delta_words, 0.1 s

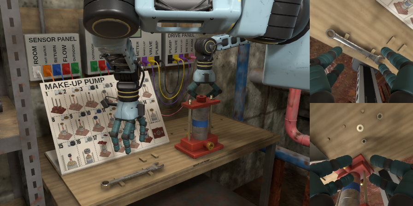R 194 305 1064, 0 100 0, 100 0 2, 26, tips 18 -21 109, 19 21 109, -19 21 109, -19 -21 109. L -75 342 751, 0 100 1, 41 -1 91, 68, tips 18 43 131, 19 -42 131, -19 -42 131, -19 42 131. Base. Camera 464, 0 28 96, 100 0 0

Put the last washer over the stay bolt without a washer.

R left 12 down 31 away 12 cw 32 close 1t500499500i500500500m500500500r500501500 L right 0 close 1t500500500i500500500m500500500 B500500500
